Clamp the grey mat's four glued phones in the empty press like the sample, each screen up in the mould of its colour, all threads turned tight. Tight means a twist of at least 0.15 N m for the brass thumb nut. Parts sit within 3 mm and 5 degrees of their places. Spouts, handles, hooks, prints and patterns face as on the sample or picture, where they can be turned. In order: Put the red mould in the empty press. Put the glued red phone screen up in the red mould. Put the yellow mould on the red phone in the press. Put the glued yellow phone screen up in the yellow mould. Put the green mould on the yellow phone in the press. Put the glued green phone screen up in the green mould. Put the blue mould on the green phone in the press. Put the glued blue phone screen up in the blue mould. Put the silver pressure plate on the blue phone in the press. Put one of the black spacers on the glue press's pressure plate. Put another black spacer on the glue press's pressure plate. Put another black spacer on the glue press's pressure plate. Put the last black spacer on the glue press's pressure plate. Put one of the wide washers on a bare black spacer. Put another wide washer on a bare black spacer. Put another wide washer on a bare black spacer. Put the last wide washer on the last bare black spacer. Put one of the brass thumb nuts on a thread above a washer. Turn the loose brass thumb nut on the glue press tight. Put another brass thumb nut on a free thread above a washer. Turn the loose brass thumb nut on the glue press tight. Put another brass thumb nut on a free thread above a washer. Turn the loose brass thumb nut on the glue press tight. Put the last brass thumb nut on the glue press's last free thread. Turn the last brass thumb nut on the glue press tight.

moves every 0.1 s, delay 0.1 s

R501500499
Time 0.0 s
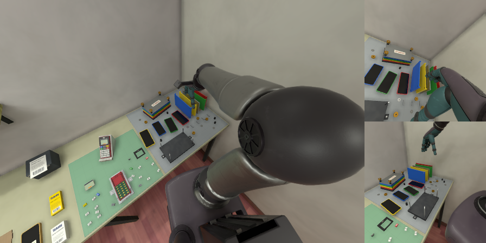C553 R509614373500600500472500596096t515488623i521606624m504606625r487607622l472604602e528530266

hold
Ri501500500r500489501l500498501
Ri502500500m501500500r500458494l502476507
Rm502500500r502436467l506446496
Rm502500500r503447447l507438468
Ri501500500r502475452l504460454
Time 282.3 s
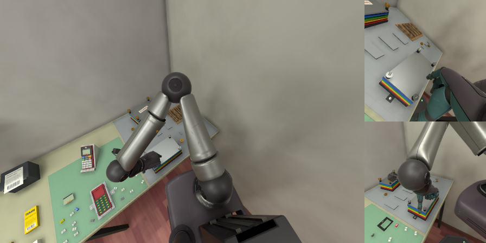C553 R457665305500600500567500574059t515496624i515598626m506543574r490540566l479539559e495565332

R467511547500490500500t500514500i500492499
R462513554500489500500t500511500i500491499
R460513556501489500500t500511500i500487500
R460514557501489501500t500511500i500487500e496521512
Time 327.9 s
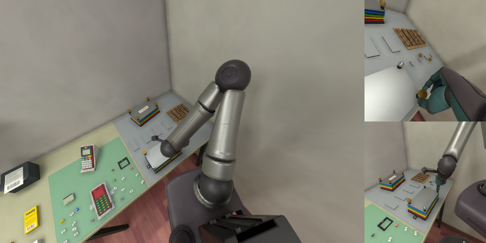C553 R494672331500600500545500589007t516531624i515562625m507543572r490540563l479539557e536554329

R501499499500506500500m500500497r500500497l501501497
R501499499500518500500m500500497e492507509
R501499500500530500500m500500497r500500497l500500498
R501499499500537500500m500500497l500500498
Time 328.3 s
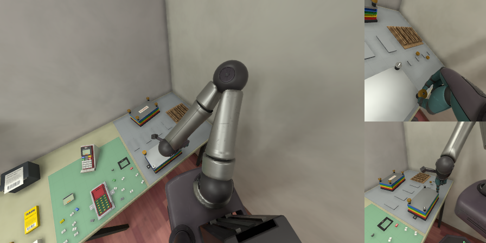C553 R494672331500600500560500580007t515531624i515562625m507544568r490540560l479540554e534556332

R501499499500540500500m500500497r500501497l500500498
R501499499500540500500
R501499499500540500500t505530488m500500497l500501499e495511510
R501499499500539500500
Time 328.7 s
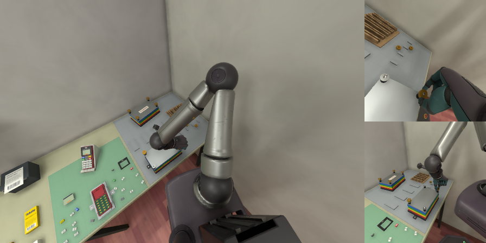C553 R494672331500600500591500542007t514531624i515562625m507544565r490541558l479540552e530559335

R501499499500539500500m500501498r500501499l500501499
R501499499500539500500
R501499499500540500500
R501499499500540500500t506530488r499501499l500501499
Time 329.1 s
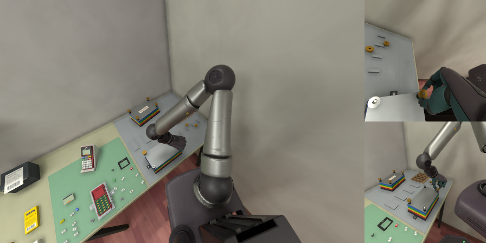C553 R494672331500600501600500495007t513531624i515562625m507544563r490542557l478541551e530562337

R501499499500540500500e512508505
R501499499500539500500
R501499499500539500500
R501499499500539500500t508530488r500501500
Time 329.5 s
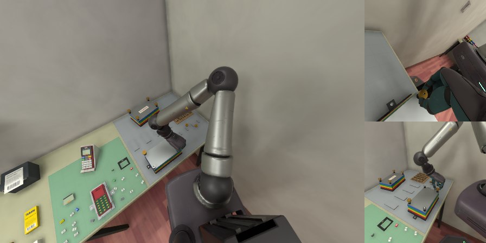C553 R494672331501600501586500449007t512531624i515562625m507544563r490542556l478542551e535564338

R501499499500540500500
R500499499500540501500
R500499499500533501500
R500499499500520501500
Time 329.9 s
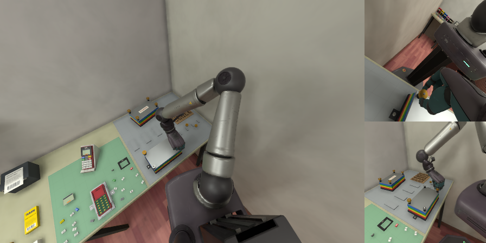C553 R494672331501600500553500415007t512531624i515562625m507544563r490543556l478542551e541564338

R500499499500509500500t510531487
hold
hold
hold
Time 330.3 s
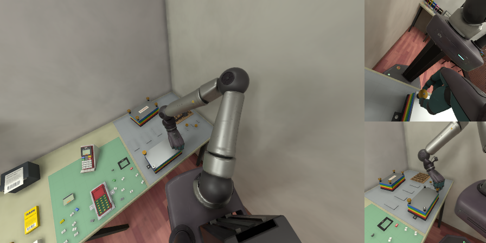C553 R494672331501600500547500412007t512531624i515562625m507544563r490543556l478542551e542564337

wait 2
Rt511531487i505473488
hold
R500500499500500500500t508519494i503483494
Rt500503499i499497499
Rt499498500i499502500
Rt499496500i498504500
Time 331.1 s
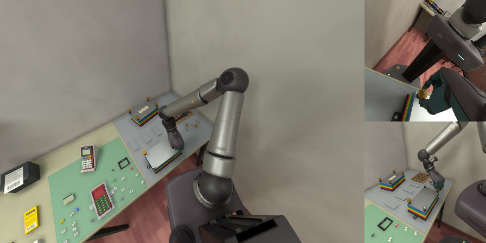C553 R494672331501600500547500412009t512530624i516563626m507544563r490543556l478542551e542564337

Rt501492500i499507500m500500502r500499501l500499501
R501499499t503490500i499510500m500499506r500500503
Rt503494500i500506500r500499504l501498505
Rt502498500i500502500m499500506r500497504l501499504
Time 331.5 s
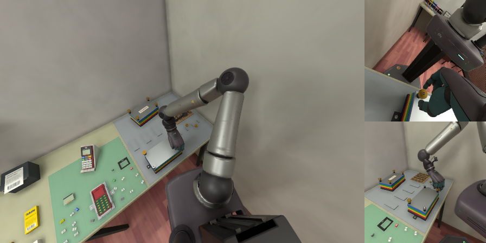C553 R494672331501600500547500412021t513522624i515572626m507544567r490542558l478541552e542564337

Rm499500506r500498506l501499506
hold
R501500499500494500500m500500502r500500504l500499504
R501500499500481501500m500500501l500500502
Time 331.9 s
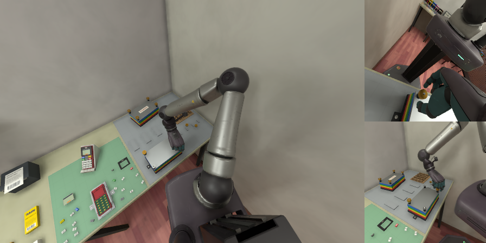C553 R494672331501600500547500412022t514521624i515572626m506543573r490540564l479540558e542564337

R501500499500468501500t501500500m500500501l500500501
R500499500500461501500r500500501
R500499499500458501500
R500499499500458500500
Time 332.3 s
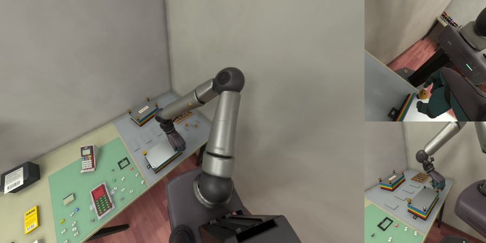C553 R494672331500600500576500435022t515521624i515572626m506543574r490540566l478539559e536564338

R501499499500458500500
R501499499500458500500
R501499499501463500500
R501500499501476500500
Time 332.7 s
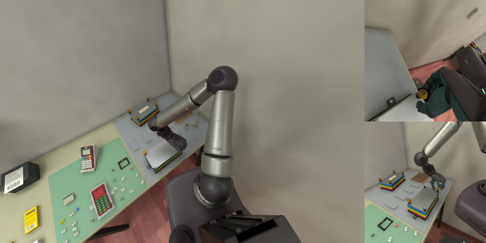C553 R494672331499600499598500482022t515521624i515572626m506543574r490540566l478539559e531562337

hold
hold
R501499500
hold
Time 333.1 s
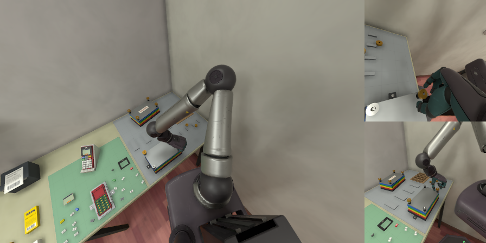C553 R494672331500600500600500497022t515521624i515572626m506543574r490540566l478539559e530562337

Rt500504500i500494500
hold
Rt500504500i500494500
Rt500504500i500494500
Ri501494500
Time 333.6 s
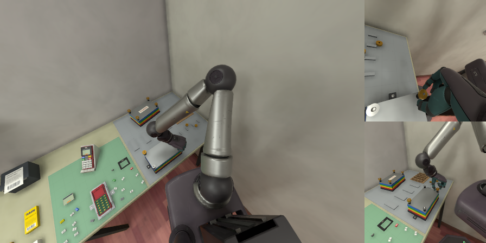C553 R494672331500600500600500496014t515526624i515566626m506543574r490540566l478539559e531562337

Rt500504500i501493500
Rt500504500i500498499
Rt500504500
Rt500508498i501488497m500500499r500500499
Rt501518494i503477492m500500497r500500497l501500498
Rt503528489i506468486
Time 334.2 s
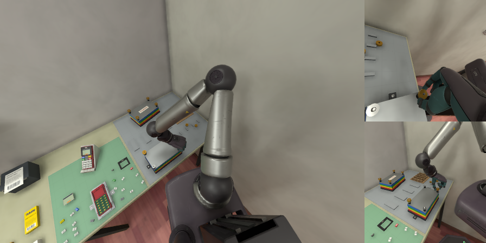C553 R494672331500600500600500496009t515529624i515563626m506543574r490540566l478539559e531562337

Rm500500497r500500497l501500497
Rt502528489i506469486m500500497r500500497
Rm500500497l501500498
R500499499500502500500m500500497r500500497l500500498
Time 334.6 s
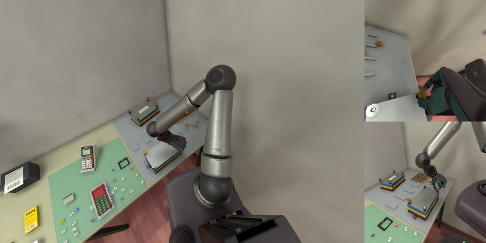C553 R494672331500600500600500496008t516530624i515561626m506544569r490540562l479539556e530562337

R500499499500509500500
R500500499500515500500m500500497r500501497l500500498e505505504
R501500499500519500500
R501500499500520500500m500500497r500501498l500501498
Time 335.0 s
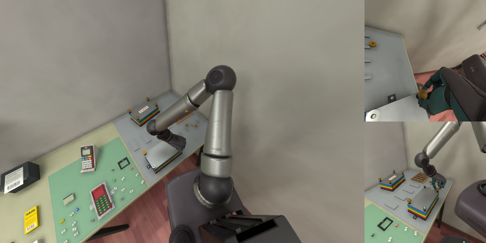C553 R494672331500600500598500482007t514530624i516561626m506544566r490540559l479539554e532563338

R500499499500521500500
R500499499500518500500t506528489m500501498r500501498l500501498
R500499499500512501500
Rt509528489m500501498l500501499
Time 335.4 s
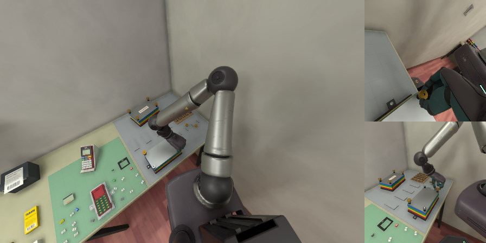C553 R495672331500600500592500461007t510530624i516560626m506545564r490541557l478541552e533564338

R500499498t510528489r499501499l500501499
hold
hold
R500499498500509500500t511529488i505471486r500501500
R500499498500519500500
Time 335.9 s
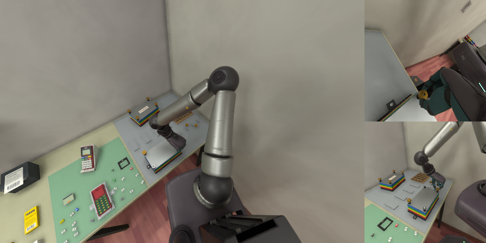C553 R495672331500600500591500459008t511530624i516560626m506545562r490542556l478542551e534563338

R500500499500526500500
R500499499500529500500
R500499499500529501500t511529489i505471487
R499499499500527501500
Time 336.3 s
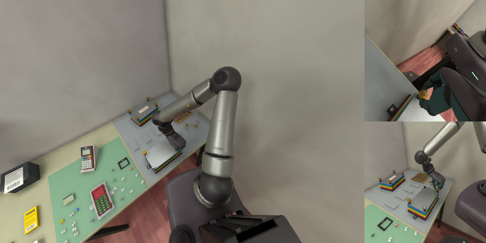C553 R495672331500600500575500433008t511530624i516560626m506545562r490543556l478542551e537564338

R499499499500519501500t513529489
hold
Rt515530488
hold
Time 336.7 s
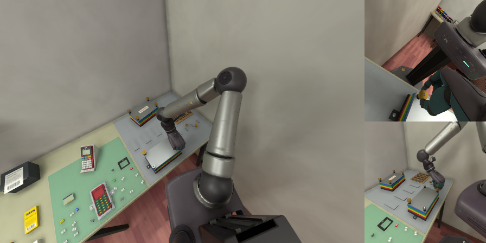C553 R494672331500600500560500420008t510530624i517560626m506545562r490543556l478542551e540564337

R499499499500501500500
Rt516530488
hold
R500500499500500500500
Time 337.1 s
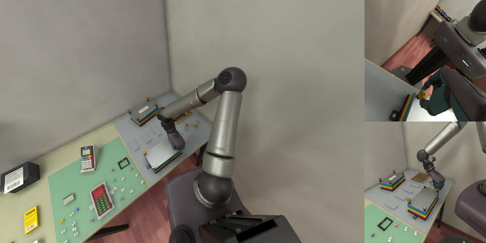C553 R494672331500600500559500419008t511530624i517560626m506545562r490543556l478542551e540564338

hold
Rt516530488
hold
Rt517530487i504472487
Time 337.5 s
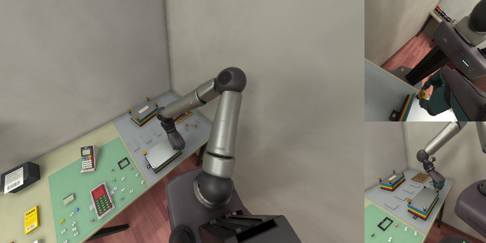C553 R494672331500600500559499419008t512529624i517560626m506545562r490543556l478542551e540564338

hold
hold
Ri505473488
Rt512529489i505474489
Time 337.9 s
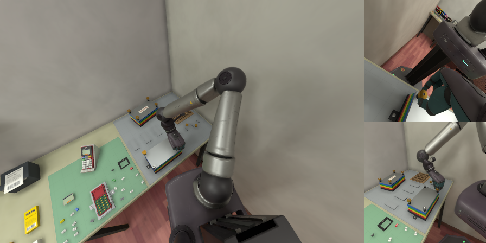C553 R494672331500600500560499420009t516529624i515560626m506545562r490543556l478542551e540564338

Rt506514496i502487496
Rt499500500i500500499
Rt500498500i500502500
Rt500496500i499504500
Rt501490500i499511500m500499503r500499502l500499502
Ri500512499m500499504r500499504l500499503
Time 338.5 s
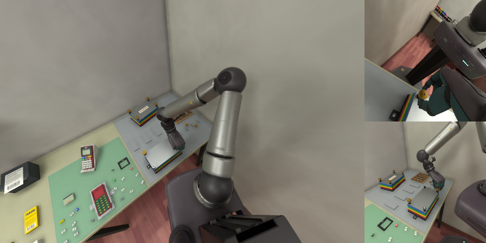C553 R494672331500600500559500419014t515526624i515564626m506545562r490543556l478542551e540564338

Rt500496500i500507499m500497506l501497504
Rt500501500m500499507r500499506l501499505
Ri500499500m500500506r500500504
R501499500t500501500i500500501m500501505r500500503l500500503
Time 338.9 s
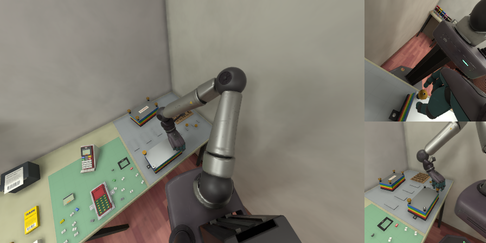C553 R494672331500600500559500419023t515520624i515573625m506542570r490541562l478539556e540564338

R501497500500496501500t500499500i500501500m500501503r500500502
R501493500500491501500r500500502l500500502
R501487499500483500500
R500481499500475500500m500500501r500499501
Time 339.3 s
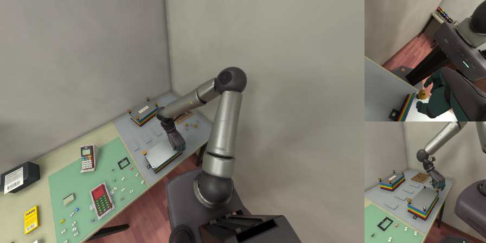C553 R495671331500600500564500423024t515520624i515574625m506544574r490541565l478539558e539563337

R502479507500471500500r500499501l501500501
R505481520500471500500
R510485539500471500500
R514490557500468500500
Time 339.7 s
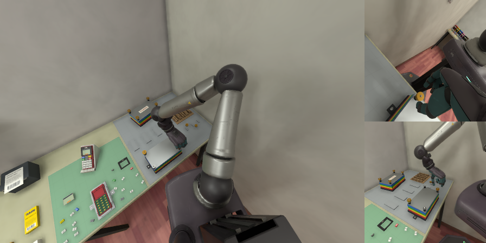C553 R495664336500600499586500449024t515520624i515574625m506543574r490540566l479539560e538559334

R517494569501466500500
R519497574501465500500
R519501575501464500500
R520505575501463500500
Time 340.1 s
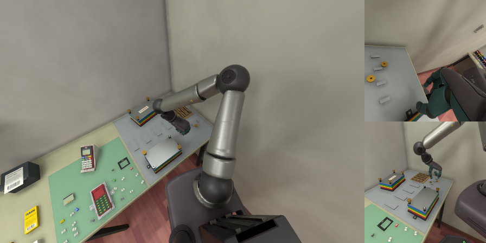C553 R501662359499600499599500488024t515520624i515574625m506543574r490540566l479539560e542561335

R518515571501460500500
R517528564501457500500e518521511
R512544547501459500500
R507558526501464500500
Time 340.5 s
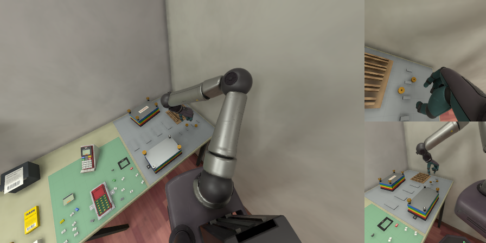C553 R507669384500600498593501537024t515520624i515574625m506543574r490540566l479539560e547568339

R502558509501474501500
R500547500501485501500
R500529498501493501500
R500514498
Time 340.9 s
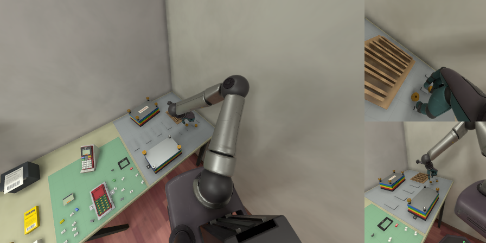C553 R508687388500600499578501562024t515520624i515574625m506543574r490540566l479539560e548576344

hold
hold
hold
hold
hold
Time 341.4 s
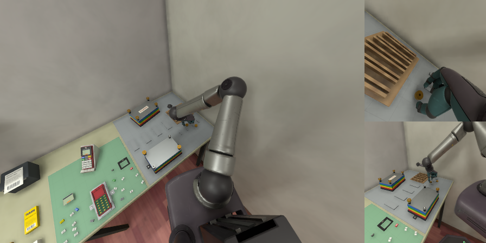C553 R508689388500600499578501563024t515520624i515574625m506543574r490540566l479539560e548577344

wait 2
R500505499
R501510499
R501513500
R501510500
R500506499
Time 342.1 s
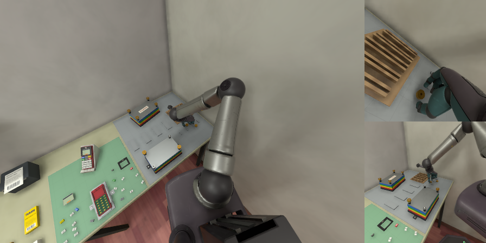C553 R508693388500600499578501563024t515520624i515574625m506543574r490540566l479539560e547579346

hold
hold
hold
Rt500505500i500496500
hold
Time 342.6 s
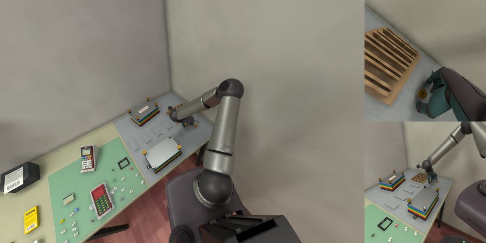C553 R508694388500600499578501563024t515520624i515574625m506543574r490540566l479539560e547580346

Ri500496500
Rt500504500i500496500
Rt500504500i500496500
Ri500496500
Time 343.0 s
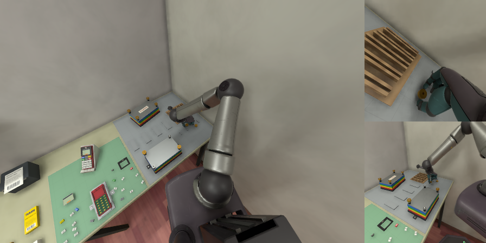C553 R508694388500600499578501563016t515526624i515569625m506543574r490540566l479539560e547580346

Rt500504500i500496500
Rt500504500i500496500
Rt500504500i500496500
Rt500502499i500497499
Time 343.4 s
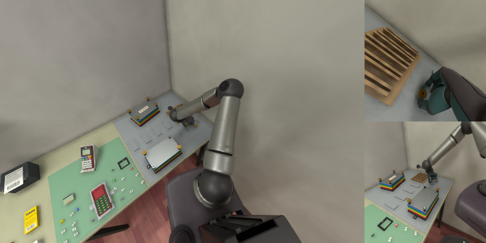C553 R508694388500600499578501563011t516529625i515566626m507543574r490540566l479539560e547580346

Rt500509497i501491497m500500498r500500498l500500498
Rt501515495i502485495m500500497r500500497
R500496499t501516495i503485495l501500497
R499488498500498500500t501516495i503485495m500500497r500500497e505494496
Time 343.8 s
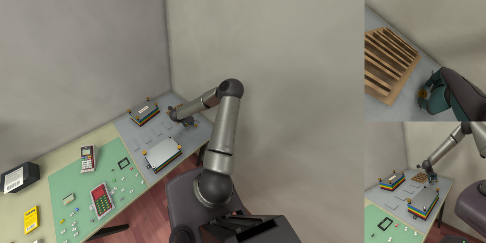C553 R508694388500600499578501563008t516531624i515564625m507544572r490540564l479539558e547580346

R492478489500488500500m500500497r500500497l501501497
R480469474500471500500m500500497
R469464462500456500500m500500497r500500497l500500498
R464462456500447500500m500500497l500500498e513458467
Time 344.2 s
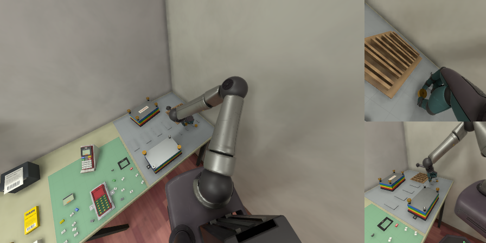C553 R504686383500600499563501578008t516531624i516564625m507544569r490540561l479540555e549570340

R464463455500444500500m500500497r500501497l500500498e516461463
R464465454500443500500e517463460
R463465454500443501500m500500497l500501498e515463456
R462464453500443501500r499501498e510463453
